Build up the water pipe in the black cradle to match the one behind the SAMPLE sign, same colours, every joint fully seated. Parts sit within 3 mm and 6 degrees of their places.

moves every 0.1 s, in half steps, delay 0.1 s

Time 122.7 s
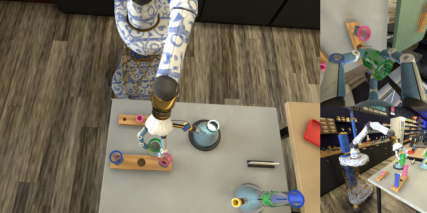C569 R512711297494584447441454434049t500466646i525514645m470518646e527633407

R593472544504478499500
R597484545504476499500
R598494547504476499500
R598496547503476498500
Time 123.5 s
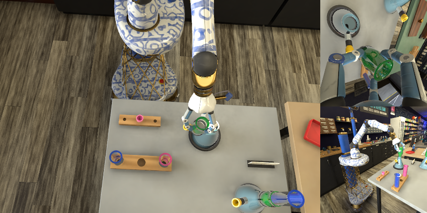C569 R552707316512587452466458416049t500466646i525514645m470518646e532626422

R577498536503480498500
R555498525503486498500
R534498514502490499500
R513500507
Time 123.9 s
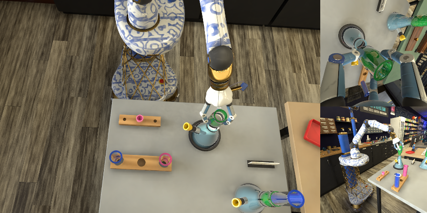C569 R565707321518587455475460412049t500466646i525514645m469517646e533626424

hold
hold
R500498500
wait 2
Ri489495497
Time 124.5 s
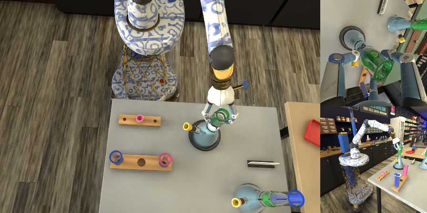C569 R566707322519587455475460412049t500466646i525514645m469517646e533626424

hold
hold
R500510500496500498500
R501522502493500498500
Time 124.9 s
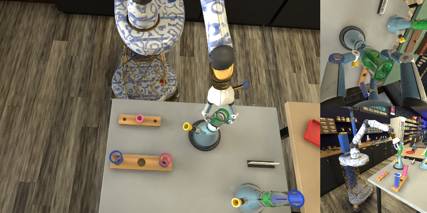C569 R566708321519587454475459412049t500466646i525514645m469517646e533626424

R501528502493500498500
R501524502494500499500e508506501
R500520500
R501520502i490494496
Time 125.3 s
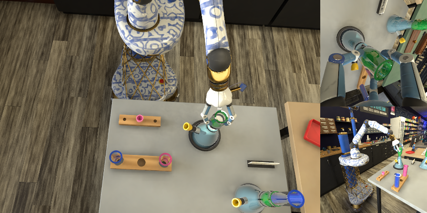C569 R566714322520585451475456414049t500466646i525514645m469517646e534626424

R500522500
R500524500
R500526500
R498524501
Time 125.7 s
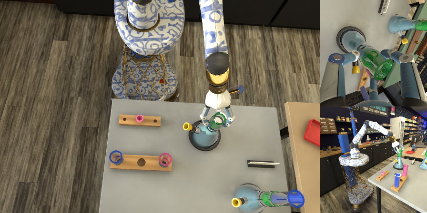C569 R566719321519585451475456414049t500466646i525514645m469517646e535628423

R498514501
R500506500
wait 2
R500504500t500508497i495497498m509492497
R500500500t500499500i499500500m501500500
Ri501500500m499500500
Rt500499500i501501500m499500500
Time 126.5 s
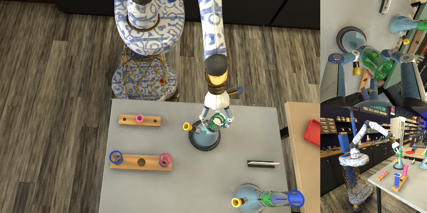C569 R566720322520585451475456414053t500464646i526515645m468519646e535628422

Rt500498500i502501500m499500500
Rt500497500i502501500m498501500
Rt500491500i510506501m492504500
Rt500490500i513507501m490505500
Rm494504500
hold
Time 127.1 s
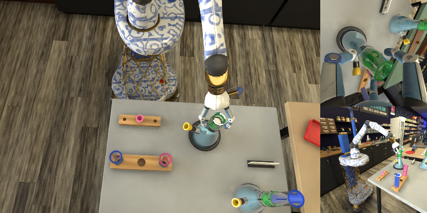C569 R566720322519585451475456414072t500455646i536521646m460523646e535628422

R500496500t500503500i499500500m503499500
R500478500i495498500m504498500
R500456500t500508499i489494498m510494498
R498434501t500501500i499499500m501499500
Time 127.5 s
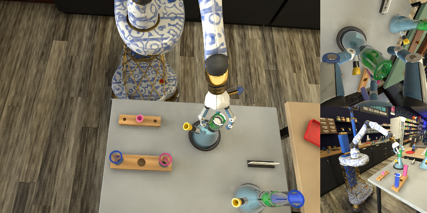C569 R566717321520585451475456414071t500456646i537521646m462522646e534627424

R493422498
R466438489500506500500i505503501m497502501
R438464480500510500500
R415496470501512502500
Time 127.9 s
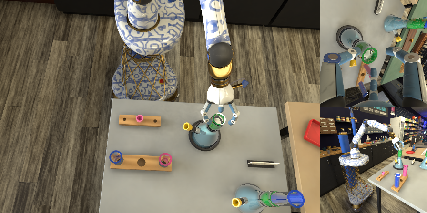C569 R562704320518585450473456415069t500457646i536521646m463522646e530623426

R404516466501512502500
R399526465501514502500e483504472
R397526467498514501500
R399526465498514501500
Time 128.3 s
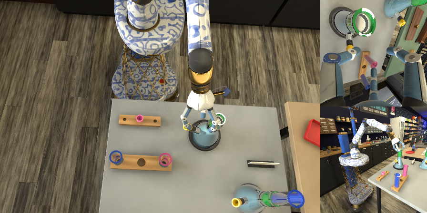C569 R542707313513585449465456417070t500457646i537522646m463522646e525624420

R397526464501516502500
R397524464501516502500
R399524465500514503500
R397524467498514501500
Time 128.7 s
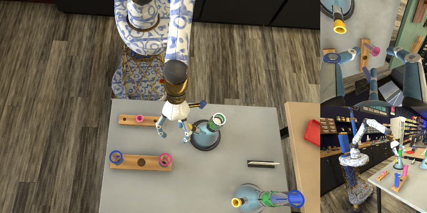C569 R520713306507586449457456421070t500457646i537522646m463522646e520626412

R396526465498514501500
R399526465498514501500
R399524465500514503500
R399524465500514503500e474530454
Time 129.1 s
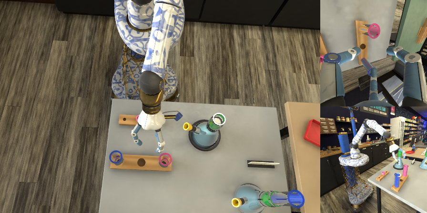C569 R499718299501585448450455426070t500457646i537522646m463522646e513630403

R399526465498516501500e473534453
R403524467498514501500
R411524471498512501500
R438526480498508501500
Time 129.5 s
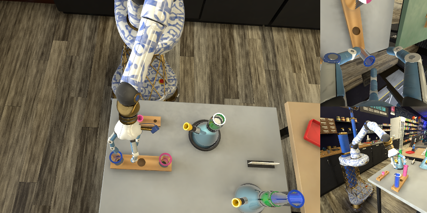C569 R478723292495585448443455431070t500457646i537522646m463522646e506637394

R466528489500506500500
R486518496
hold
hold
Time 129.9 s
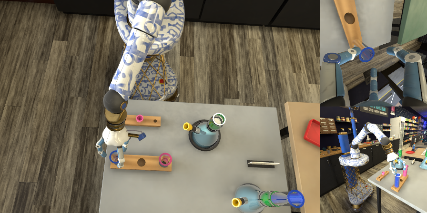C569 R471728290493586449440455433070t500457646i537522646m463522646e504640391

hold
hold
hold
R500500500
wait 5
R501518502
R502538503
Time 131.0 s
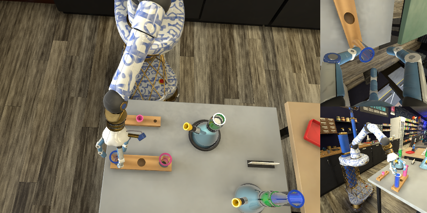C569 R471728290493585448440455433070t500457646i537522646m463522646e504640390

R501552502
R500556500
R500552500
R500542500
